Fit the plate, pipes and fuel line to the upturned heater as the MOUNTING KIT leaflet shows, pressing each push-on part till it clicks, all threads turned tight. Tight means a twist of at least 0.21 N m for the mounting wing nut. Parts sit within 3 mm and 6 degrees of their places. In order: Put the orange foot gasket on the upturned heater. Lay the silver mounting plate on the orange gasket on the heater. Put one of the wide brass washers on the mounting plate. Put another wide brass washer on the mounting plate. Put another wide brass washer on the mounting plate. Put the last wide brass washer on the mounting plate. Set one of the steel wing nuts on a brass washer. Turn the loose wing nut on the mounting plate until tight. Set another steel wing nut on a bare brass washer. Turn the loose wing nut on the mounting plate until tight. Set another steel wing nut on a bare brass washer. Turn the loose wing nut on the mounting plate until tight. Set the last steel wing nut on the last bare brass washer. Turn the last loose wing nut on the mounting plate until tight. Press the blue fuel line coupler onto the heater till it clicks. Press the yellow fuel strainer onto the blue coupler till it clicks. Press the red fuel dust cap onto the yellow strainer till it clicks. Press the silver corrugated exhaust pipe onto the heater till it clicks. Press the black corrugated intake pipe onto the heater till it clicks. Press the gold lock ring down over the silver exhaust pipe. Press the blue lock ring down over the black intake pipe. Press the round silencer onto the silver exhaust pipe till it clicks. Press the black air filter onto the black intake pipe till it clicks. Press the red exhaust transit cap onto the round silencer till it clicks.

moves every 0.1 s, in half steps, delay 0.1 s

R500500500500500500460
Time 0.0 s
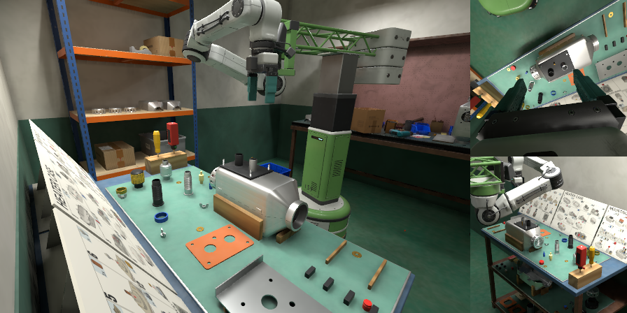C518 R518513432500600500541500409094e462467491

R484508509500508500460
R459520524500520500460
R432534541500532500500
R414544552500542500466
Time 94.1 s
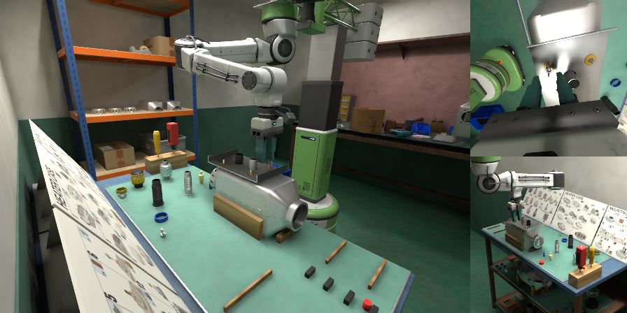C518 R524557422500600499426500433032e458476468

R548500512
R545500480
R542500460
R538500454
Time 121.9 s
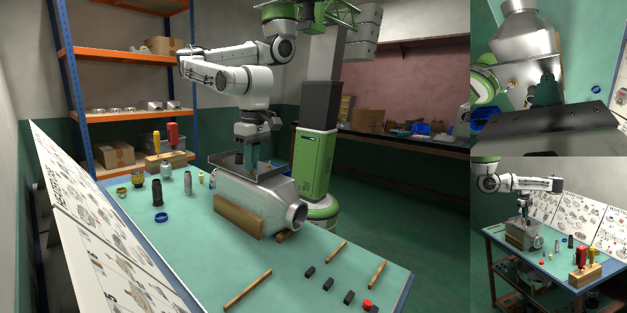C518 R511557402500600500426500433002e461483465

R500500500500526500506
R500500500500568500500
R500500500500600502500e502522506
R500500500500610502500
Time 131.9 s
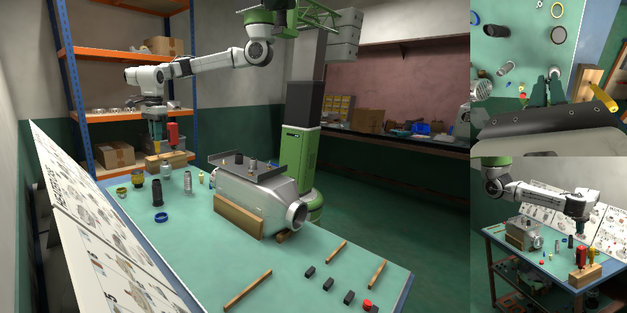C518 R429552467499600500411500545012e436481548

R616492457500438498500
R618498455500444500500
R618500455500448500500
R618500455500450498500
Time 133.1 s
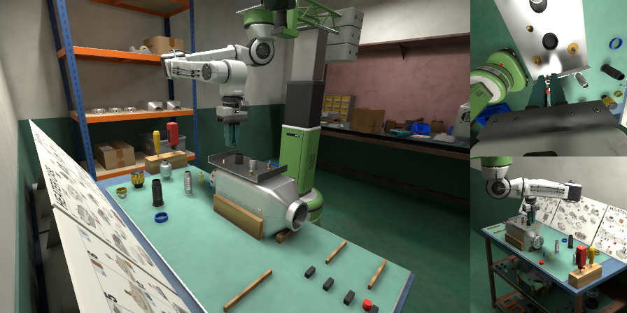C518 R502551439500600500422500437012e440483493

R531524489500486500500
hold
hold
hold
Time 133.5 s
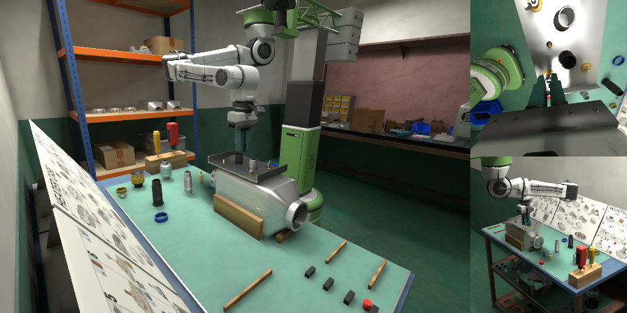C518 R505555438500600500426500433012e442485489

hold
hold
R498500500
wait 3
R500502500
R500508500
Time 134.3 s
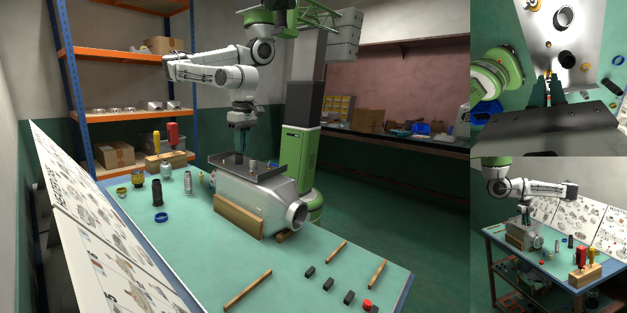C518 R505555438500600500426500433012e442485489

R502510500
R502510500
R500510500
R500512500
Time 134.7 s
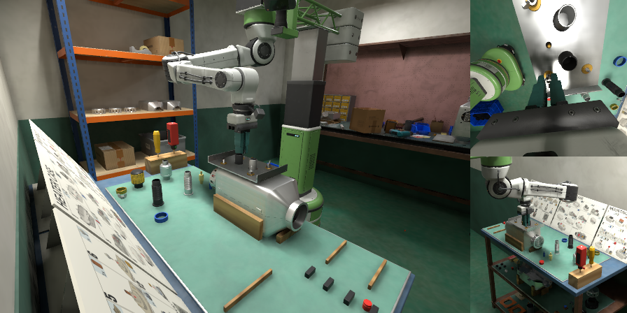C518 R505557438500600500426500433012e442487489

R500510500
R500508500
R500504500498500500500
hold
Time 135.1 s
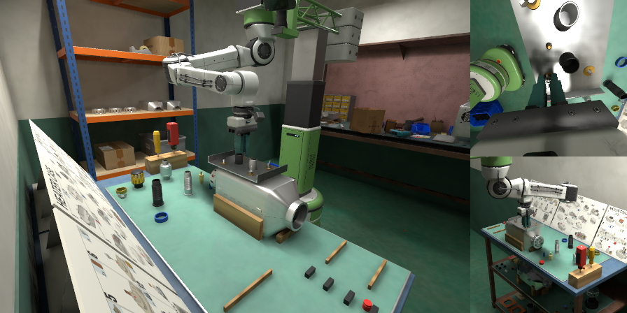C518 R505559438500600500426500433012e442487489

hold
R498502500500500500519
hold
hold
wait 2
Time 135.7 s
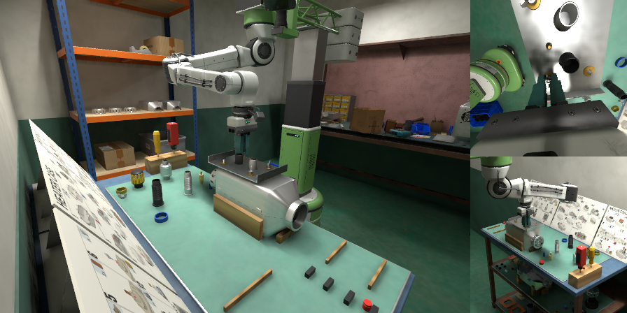C518 R505559437500600500426500433018e442487489

hold
R500498502
R498490506
R495484512
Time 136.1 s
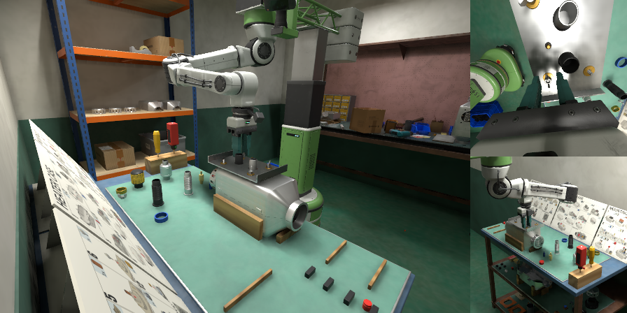C518 R505559438500600500426500433031e442487490

R487488521
R486494533
R510498544
R538498542e504516500
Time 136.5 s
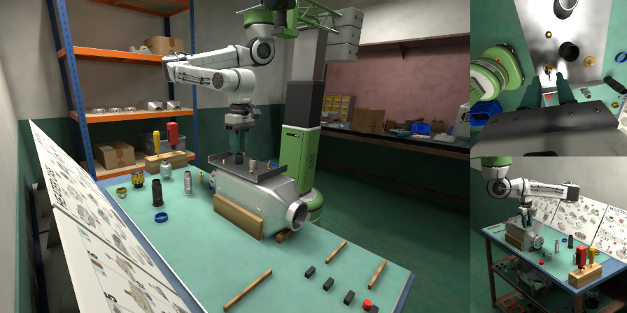C518 R503557443500600500426500433031e439486495

R548500510
R545500478
R542500458
R538500456
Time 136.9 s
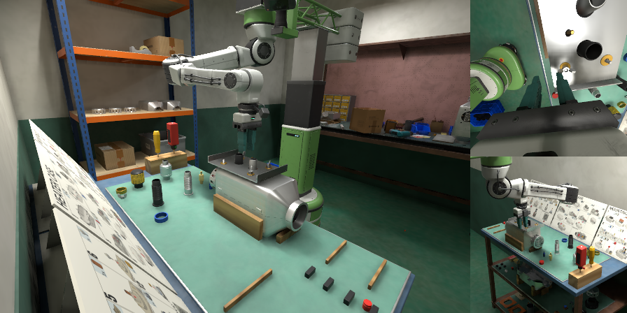C518 R512557444500600500426500433031e444489486

R504500454
R466500456
R451500486
R453498520
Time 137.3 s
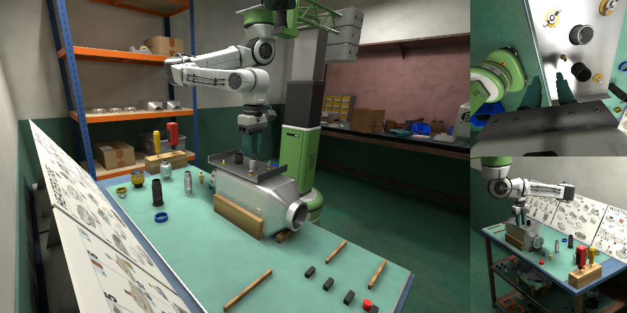C518 R511557435500600500426500433031e444488485

R456500542
R462500548
R498500548
R534498544e502512502
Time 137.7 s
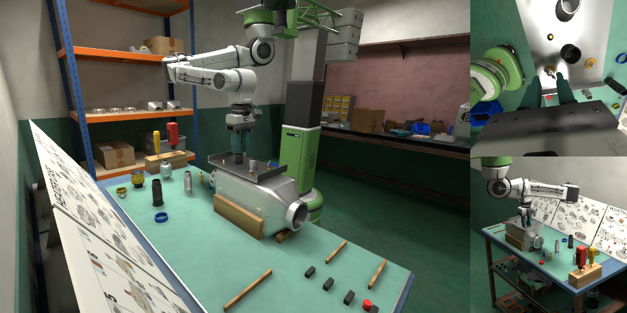C518 R503557443500600500426500433032e440486495

R548498512
R545500480
R542500458
R538500454
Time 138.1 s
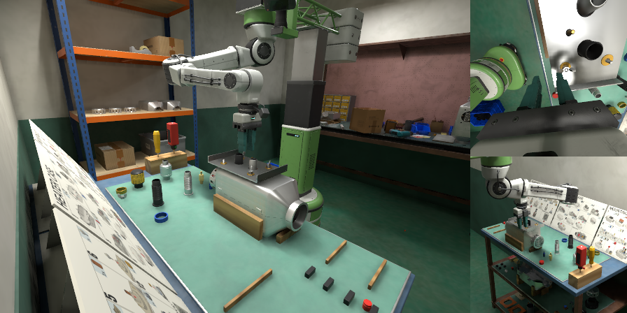C518 R512557444500600500426500433031e444489486

R504500452
R466500456
R451500486
R453498522
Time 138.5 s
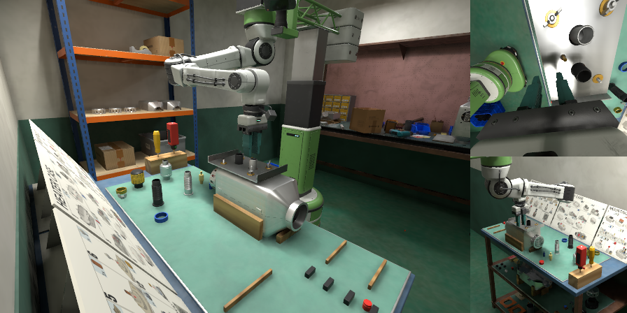C518 R511557435500600500426500433031e444488485

R456500542
R462500546
R498500548e486504535
R534498544e502514504
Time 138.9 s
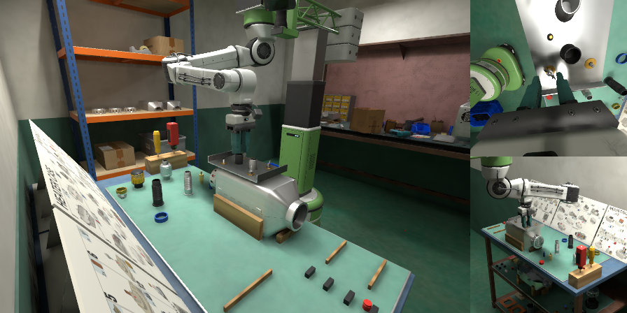C518 R503557443500600500426500433032e440487495

R549500514
R547500480
R544500458
R538500454
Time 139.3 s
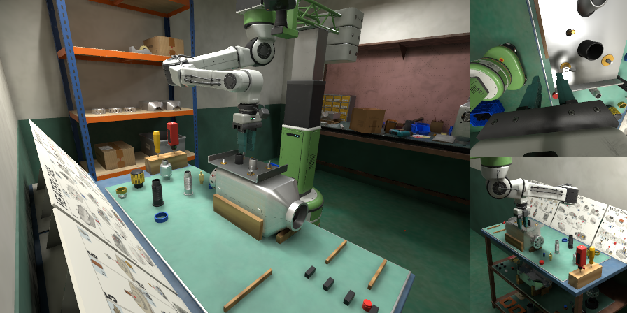C518 R512557444500600500426500433031e444489486

R502500452
R466498456
R450498488
R453498522
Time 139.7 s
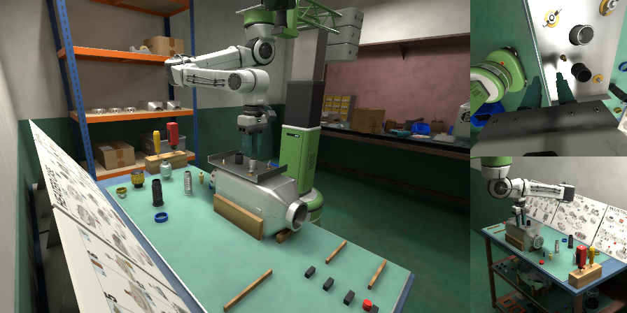C518 R511557435500600500426500433031e444488485

R456500542
R462500546
R498500548e488508536
R534500544
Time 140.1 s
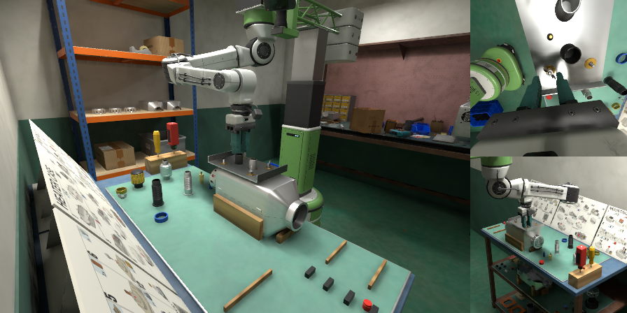C518 R503557443500600500426500433032e440488495

R550500512
R547500478
R544500458
R538498456
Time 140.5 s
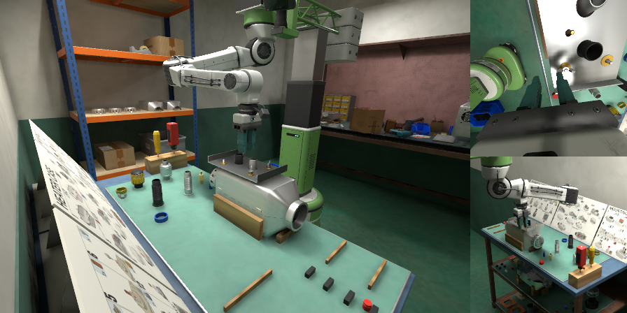C518 R512557444500600500426500433031e444490487

R504498454
R468500457
R453500486
R453500522
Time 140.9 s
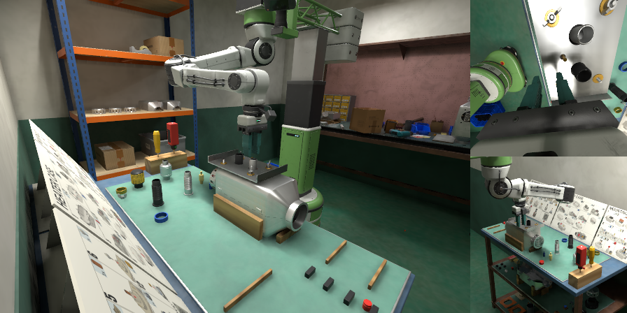C518 R511557435500600500426500433031e445489485

R456500542
R462500546
R498500548
R534498544e502514504
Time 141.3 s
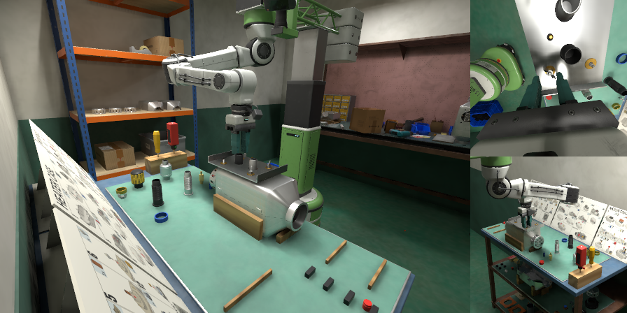C518 R503557443500600500426500433032e440487495

R550498512
R547500480
R544500458
R538500454
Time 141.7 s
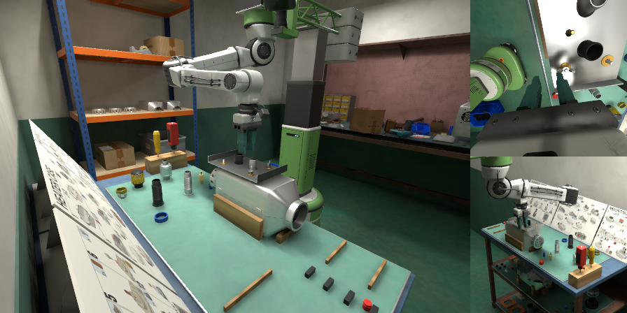C518 R512557444500600500426500433031e444490487

R502500452
R466500458
R452498488
R455498520
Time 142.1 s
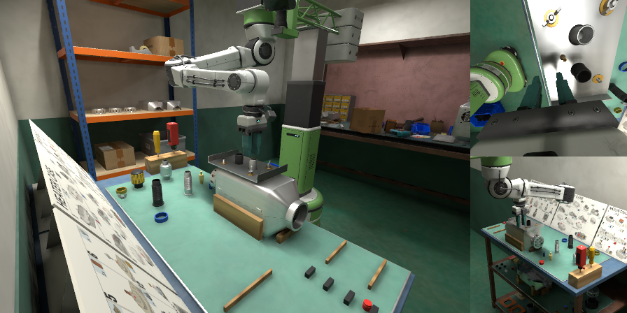C518 R511557435500600500426500433031e445489485

R456500542
R460500544
R482500533
R505500516e500508508
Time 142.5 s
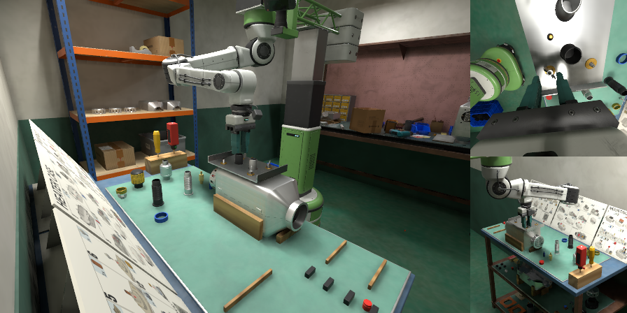C518 R503557443500600500426500433031e440488495

R512500493
R511500474
R509500468
R509500474
